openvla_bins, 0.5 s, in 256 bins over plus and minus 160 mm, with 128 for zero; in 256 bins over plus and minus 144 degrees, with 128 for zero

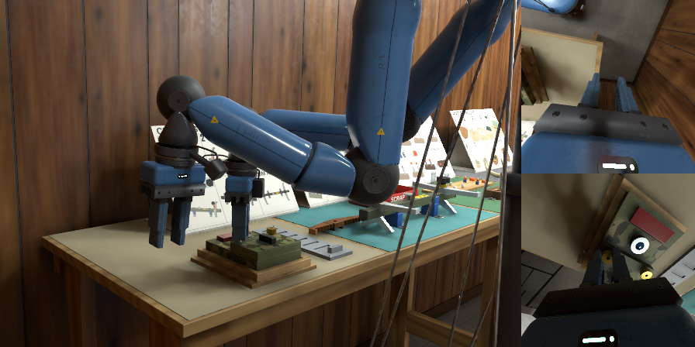R -42 122 1118, -3 98 18, 14 -18 97, 20. L -151 103 874, -13 98 18, -73 3 -68, 30. Base. Camera 1226, 2 -98 -18

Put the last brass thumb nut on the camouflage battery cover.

128 129 128 127 149 132 1 128 128 128 128 128 128 81 128 128 128
